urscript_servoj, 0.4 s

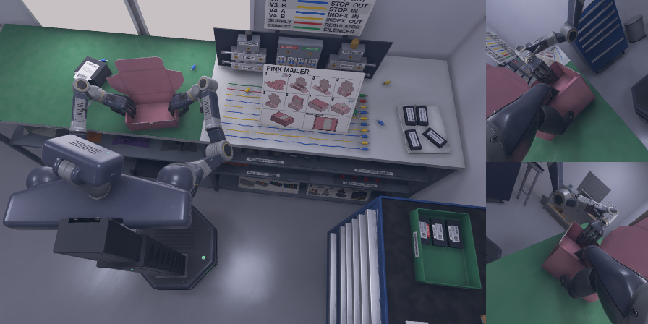R joints 26 56 -40 58 87 -100 -80, 531 -119 878, -5 27 -96, -17 95 27, 3, tips 18 42 120, 22 61 124, 4 60 124, -13 60 120, -27 62 109. L joints 19 52 -23 59 74 -107 -81, 529 118 878, -5 -26 -97, 16 95 -26, 2, tips 20 -45 120, 21 -64 125, 4 -61 124, -12 -59 120, -27 -62 108. Torso joints 520. Base. Camera -243 -437 2140, 38 1 -92, -1 -100 -1
servoj([0.4587, 0.9738, -0.6925, 1.0150, 1.5168, -1.7516, -1.3972]) # right
rq_move(247) # right
set_thumb([0.018, 0.042, 0.120]) # right
set_index([0.022, 0.061, 0.124]) # right
set_middle([0.004, 0.060, 0.124]) # right
set_ring([-0.013, 0.060, 0.120]) # right
set_little([-0.027, 0.062, 0.109]) # right
servoj([0.3314, 0.9061, -0.3963, 1.0262, 1.2834, -1.8753, -1.4052]) # left
rq_move(250) # left
set_thumb([0.020, -0.045, 0.120]) # left
set_index([0.021, -0.064, 0.125]) # left
set_middle([0.004, -0.061, 0.124]) # left
set_ring([-0.012, -0.059, 0.120]) # left
set_little([-0.027, -0.062, 0.108]) # left
set_torso([0.520])
set_base([0.000, 0.000, 0.0000])

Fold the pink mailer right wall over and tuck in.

servoj([0.4579, 0.9634, -0.6926, 1.0355, 1.5205, -1.7457, -1.3889]) # right
rq_move(255) # right
set_thumb([0.020, 0.069, 0.106]) # right
set_index([0.020, 0.045, 0.118]) # right
set_middle([0.004, 0.054, 0.121]) # right
set_ring([-0.013, 0.059, 0.120]) # right
servoj([0.3353, 0.8964, -0.3905, 1.0382, 1.2960, -1.8782, -1.4079]) # left
rq_move(255) # left
set_thumb([0.019, -0.069, 0.106]) # left
set_index([0.020, -0.045, 0.117]) # left
set_middle([0.004, -0.056, 0.122]) # left
set_ring([-0.012, -0.058, 0.120]) # left
set_little([-0.027, -0.062, 0.109]) # left
set_base([0.042, -0.063, 0.0761])
